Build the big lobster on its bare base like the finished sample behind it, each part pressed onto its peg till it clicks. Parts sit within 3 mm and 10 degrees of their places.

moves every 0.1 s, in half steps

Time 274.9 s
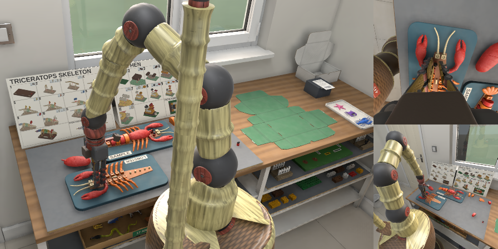C535 R436736494500600500438500578017e480576465

R503468500
R503474500
R504488499
hold
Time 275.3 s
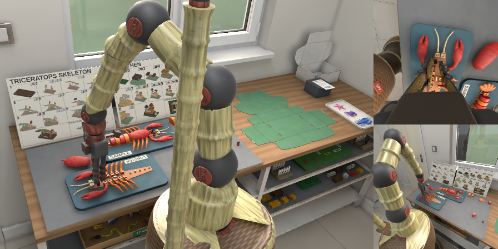C535 R436732494500600500438500578017e482573464

R501498502500500500483
R503498500
hold
hold
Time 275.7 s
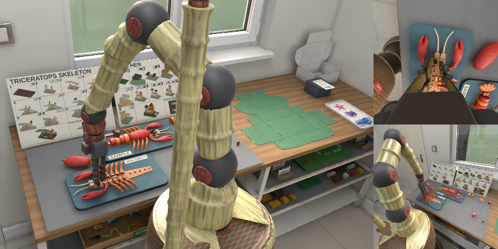C535 R436732494500600500438500578017e482573464

hold
hold
hold
hold
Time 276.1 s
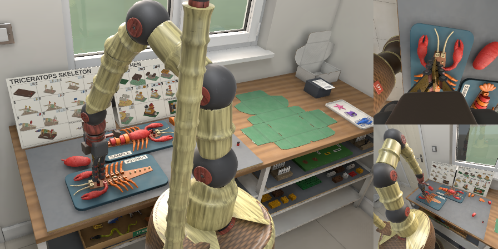C535 R436732494500600500438500578000e482573464

R502498499
R500504497
R498510494
R499514496
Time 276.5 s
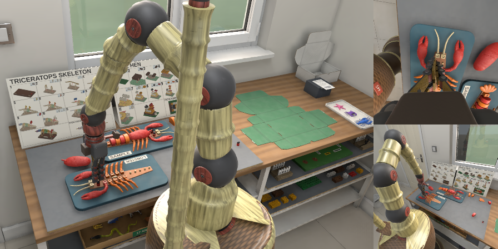C535 R436733493500600500438500578000e481574464

R502514499
R503510500
hold
hold
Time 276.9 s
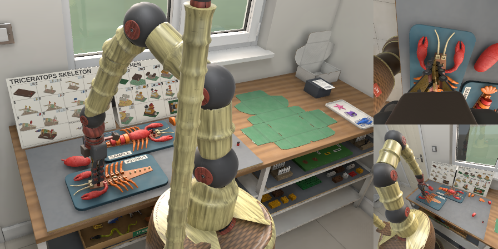C535 R435734493500600500438500578000e480575464

R503492500
R504472499500500500520
R510452505500502500500
R521444509500506500500
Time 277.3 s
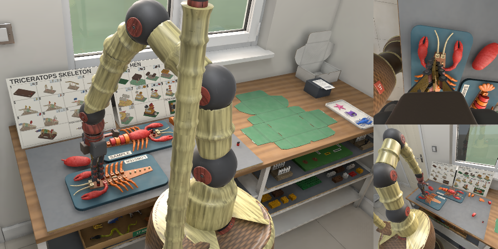C535 R436730493500600500438500578000e483572463

R545460525500518500500
R568482542500528500500
R590496555500536500500
R599498563500542500500
